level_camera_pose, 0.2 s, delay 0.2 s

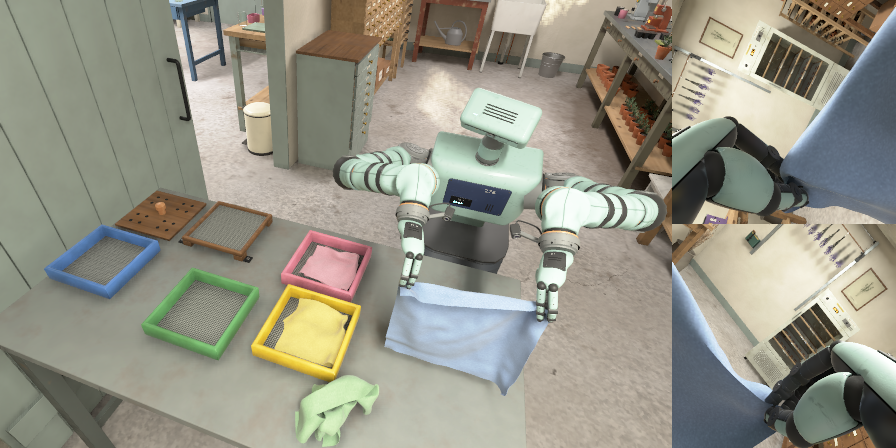R 162 560 518, -11 93 -34, -17 -35 -92, 0, tips 13 36 102, 18 46 105, 4 46 103. L 396 549 438, 8 91 -41, 49 33 81, 0, tips 13 -32 106, 18 -43 106, 3 -39 106. Base. Camera 858, 3 63 77, 100 -4 0
R540640380489593466483465408000t500500500i500500500m500500500 L599637360508591459549533581000t500500500i500500500m500500500 B500500500

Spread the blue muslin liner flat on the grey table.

R538643372488593465484463408000t501507497i499493497 L596639352510590457549533581000t501482493i498511495m502505497
